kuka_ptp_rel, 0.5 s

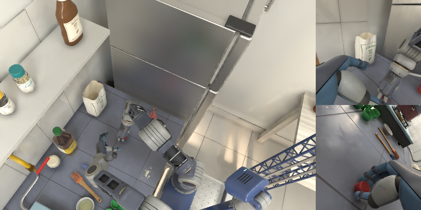R joints -9 34 -38 112 58 72 -147, 608 -179 737, 0 0 -100, 8 100 0, 18, tips 13 21 104, 22 51 105, 3 53 105, -9 34 51. L joints 17 12 24 119 78 47 -54, 612 -81 915, -29 -73 -61, -93 37 0, 81, tips 13 10 103, 19 -87 105, 5 -90 105, -9 -33 55. Torso joints 311. Camera 352 223 2022, 12 -47 -88, -90 -43 10

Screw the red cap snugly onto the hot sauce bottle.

R: GRIP(3.5)
R: SET_ring({ring_x 0.0, ring_y 1.9, ring_z -4.5})
L: GRIP(80.2)
